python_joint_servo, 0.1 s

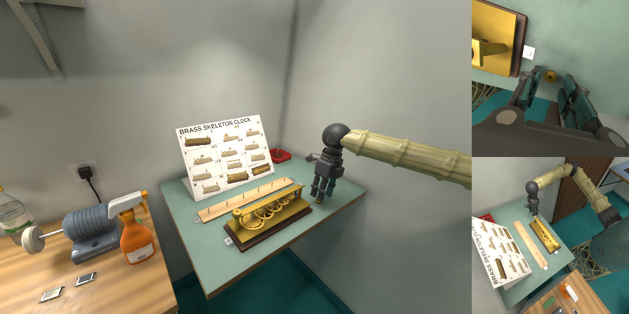R joints 139 78 48 114 -79 -92 15, 602 -497 901, 0 0 -100, 30 -95 0, 40. Torso joints 473. Base. Camera 138 -26 1351, 86 -24 -46, -27 -96 0
arm.servo_j([2.423, 1.357, 0.843, 1.984, -1.379, -1.609, 0.267])
arm.gripper.move(0.040)
torso.move(0.473)
base.move(0.000, 0.000, 0.000)

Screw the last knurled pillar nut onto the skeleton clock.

arm.servo_j([2.421, 1.357, 0.841, 1.983, -1.377, -1.606, 0.267])
